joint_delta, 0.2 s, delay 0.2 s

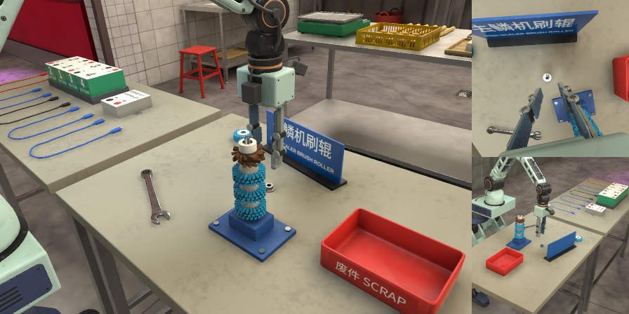R joints 14 31 -6 92 4 57 -21, 529 -165 100, 0 0 -100, 0 -100 0, 41. Torso joints 273. Base. Camera 27 -593 468, 60 63 -49, 70 -72 -6

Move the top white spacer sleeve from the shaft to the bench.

R522406490488491608474504 B500500500
